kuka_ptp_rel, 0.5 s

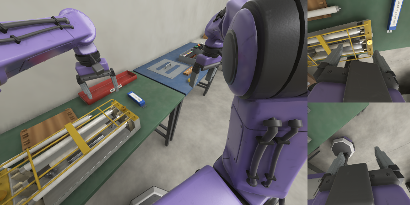R joints 166 -14 -45 101 49 -95 -18, 396 -434 218, 0 0 -100, 0 -100 0, 94. L joints 148 -12 32 58 27 -108 68, 520 -12 224, 0 0 -100, 0 -100 0, 94. Torso joints 626. Base. Head -28 44. Camera 121 -39 491, 64 -33 -70, -46 -89 0

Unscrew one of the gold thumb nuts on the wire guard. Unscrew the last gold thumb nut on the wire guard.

R: PTP_REL {A1 0.23, A2 -0.17, A3 0.08, A4 0.15, A5 0.07, A6 -0.03, A7 0.07}
L: PTP_REL {A1 0.77, A2 0.37, A3 0.05, A4 1.03, A5 -0.17, A6 0.44, A7 -0.24}
SET_base({forward 65.1, left 5.9, turn_left 10.90})
